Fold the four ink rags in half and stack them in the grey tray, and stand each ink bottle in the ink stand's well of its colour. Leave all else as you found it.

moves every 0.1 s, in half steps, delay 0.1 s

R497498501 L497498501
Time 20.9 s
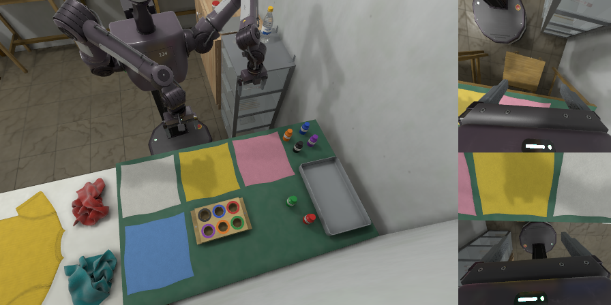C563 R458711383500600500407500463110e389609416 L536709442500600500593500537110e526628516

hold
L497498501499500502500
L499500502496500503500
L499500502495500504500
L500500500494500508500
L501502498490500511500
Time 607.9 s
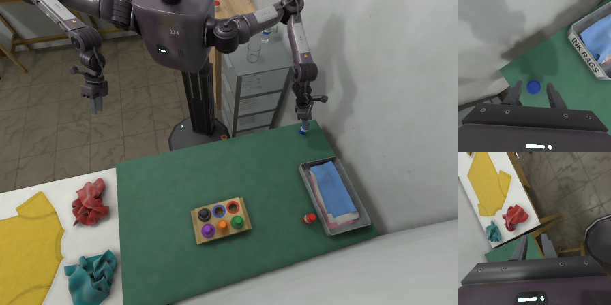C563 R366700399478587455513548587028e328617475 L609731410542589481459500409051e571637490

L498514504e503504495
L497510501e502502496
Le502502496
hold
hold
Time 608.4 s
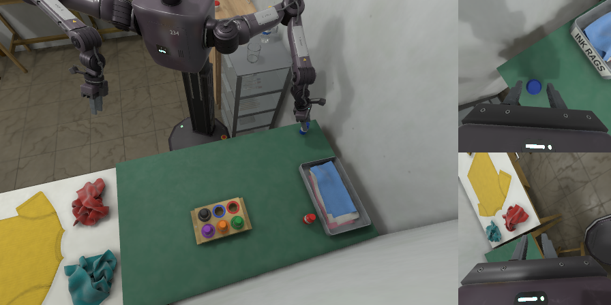C563 R366700399478587455513548587028e328618475 L609734410542589481459500409051e571638489

L498498504500498500497
hold
hold
L499498502500500500497
hold
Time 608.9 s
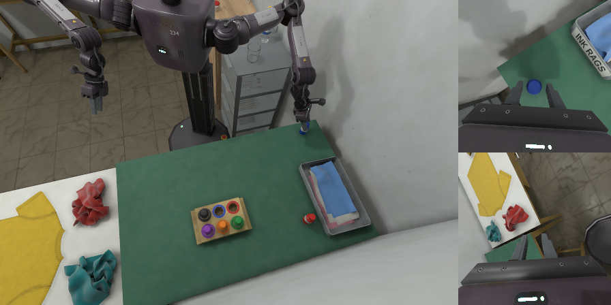C563 R366700399478587455513548587028e328618475 L609734410542589482460500408046e571638489

L501498503498500499497
hold
L498498504500500500497
hold
L497498501500500500497
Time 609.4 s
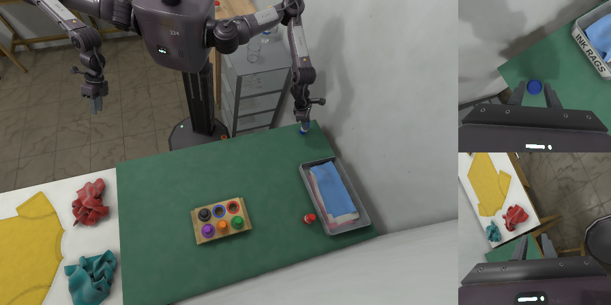C563 R366700399478587455513548587028e328618475 L609734410542589482460500408040e571638489

L499498502
L499498502500500500497
hold
L498498504500500500497
hold
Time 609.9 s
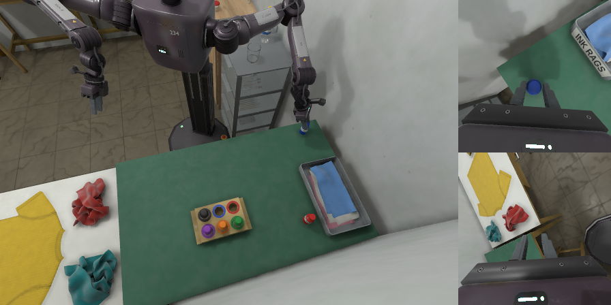C563 R366700399478587455513548587028e328618475 L609734410542589482460500408031e571638489

L498498504500500500497
L499498502
L499498502500500500497
hold
L499498502498500499497
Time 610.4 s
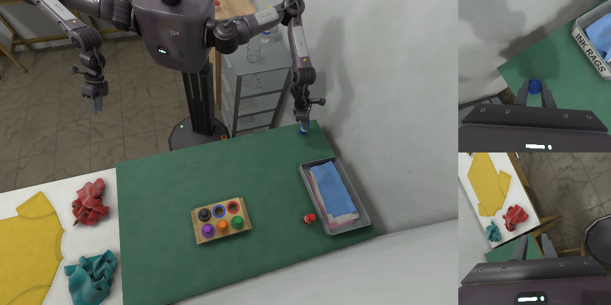C563 R366700399478587455513548587028e328618475 L609734410542589482460500408025e571638489

hold
L498498504500500500497
hold
hold
L499498502500500500497
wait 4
L497498501
hold
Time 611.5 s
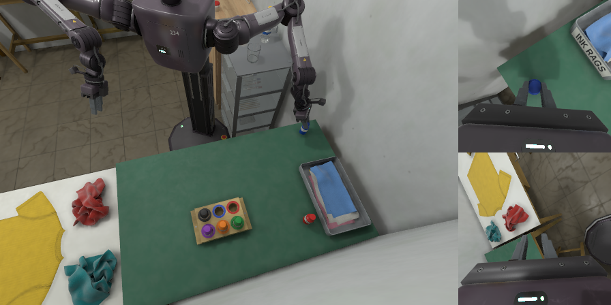C563 R366700399478587455513548587028e328618475 L609734410542589482460500408023e571638489

hold
hold
L499482502
L497466501
L493452496500502500500
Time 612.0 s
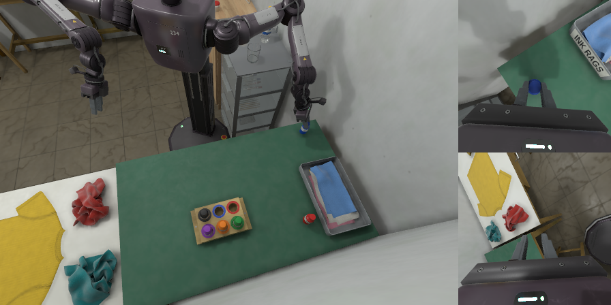C563 R366700399478587455513548587028e328618475 L608731409542589482460500408023e571637490

L488446485500504500500e498494504
L473458461500512500500e508500484
L457474435500520500500e518506466
L450486424500524500500
L449490421498524499500
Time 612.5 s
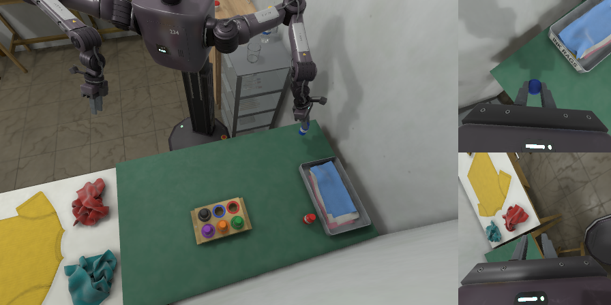C563 R366700399478587455513548587028e328617475 L600721396539589476448500415023e573637484

L448492423500524500500
L445490424500524500500e520514436
L447490425498524499500e516516439
L448490423498524499500e514514435
L447490425500524500500e511514431
